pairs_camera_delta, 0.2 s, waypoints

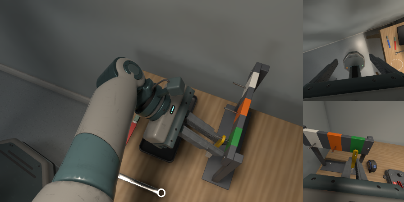R 144 98 593, 77 52 37, -38 84 -38, 15. L -455 -344 528, 3 42 91, 84 48 -25, 128. Camera 732, -3 -42 -91

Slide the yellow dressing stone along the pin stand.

R: position x=+0 y=+0 z=+0 rotation rx=+0.1 ry=-0.3 rz=+0.1 grip=+23 | L: position x=+0 y=+0 z=+0 rotation rx=+0.0 ry=+0.1 rz=+0.0
